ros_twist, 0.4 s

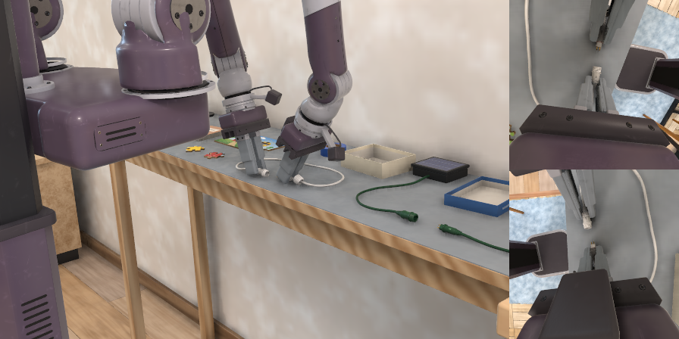R 435 -60 18, 2 53 -85, 100 -2 1, 9. L 433 27 16, -2 -28 -96, -100 2 1, 12. Base. Camera -501 -924 413, 67 68 -29, 70 -71 -6

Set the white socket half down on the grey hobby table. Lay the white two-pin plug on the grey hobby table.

right_twist: {linear: {x: 0.001, y: -0.001, z: 0.000}, angular: {x: 0.00, y: 0.00, z: 0.00}}
right_gripper: {position: 0.026}
left_twist: {linear: {x: -0.001, y: 0.000, z: 0.000}, angular: {x: 0.00, y: 0.00, z: 0.00}}
left_gripper: {position: 0.030}
cmd_vel: {linear: {x: 0.000, y: 0.000}, angular: {z: 0.000}}
